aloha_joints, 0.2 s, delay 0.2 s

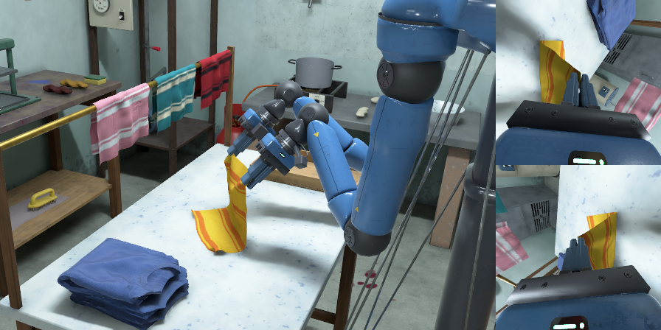R joints -8 7 123 18 -90 -110, 548 -81 185, 55 38 -74, -61 -42 -67, 2. L joints -44 2 128 -47 -111 -35, 434 82 186, 57 39 -72, 59 42 69, 8. Torso joints 670. Base. Camera -15 1239 759, 33 -86 -39, -92 -38 5
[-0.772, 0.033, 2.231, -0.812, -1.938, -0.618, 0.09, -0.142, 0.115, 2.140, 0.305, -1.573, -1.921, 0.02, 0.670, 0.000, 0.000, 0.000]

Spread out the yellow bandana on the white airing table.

[-0.821, -0.024, 2.196, -0.705, -1.942, -0.477, 0.06, -0.103, 0.002, 2.147, 0.315, -1.519, -1.983, 0.01, 0.670, 0.000, 0.000, 0.000]
